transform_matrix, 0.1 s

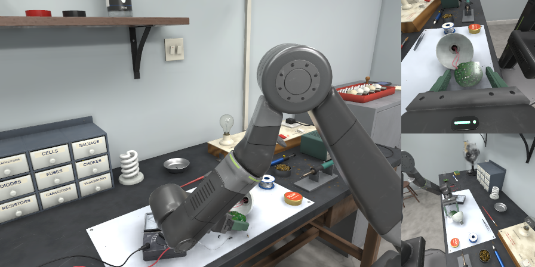R 227 -389 27, -84 -5 -54, -6 100 0, 84. Camera 663 102 500, -54 -77 -33, -81 58 -3
matrix: -0.537 -0.060 -0.842 0.227 -0.032 0.998 -0.051 -0.389 0.843 0.000 -0.538 0.027; gripper: 0.084

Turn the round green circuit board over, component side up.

matrix: -0.538 -0.060 -0.841 0.225 -0.032 0.998 -0.051 -0.388 0.842 0.000 -0.539 0.025
